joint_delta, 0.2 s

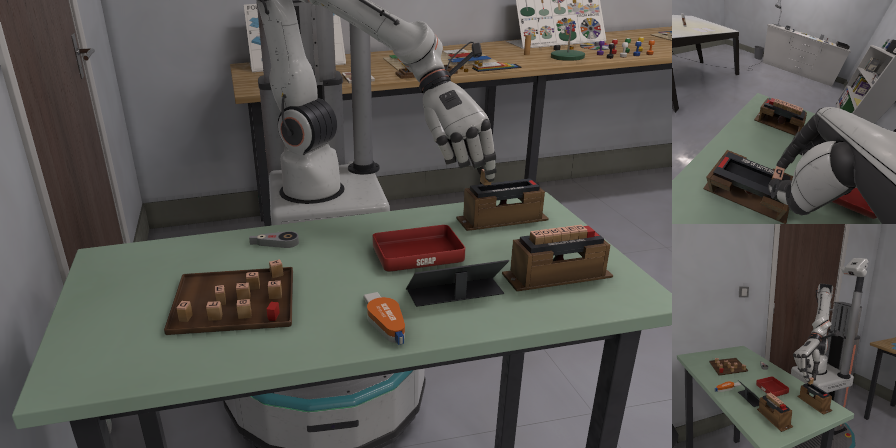R joints -47 -19 134 -40 33 65, 404 342 121, 1 34 -94, 100 4 3, 7, tips 22 46 176, 23 84 178, 9 64 89, -14 61 79, -31 60 72. Torso joints 352. Camera 1561 -76 610, -89 8 -45, 11 99 -5

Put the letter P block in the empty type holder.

R501502507494491511493t502515496i502486495m500500500r500500500l501500500
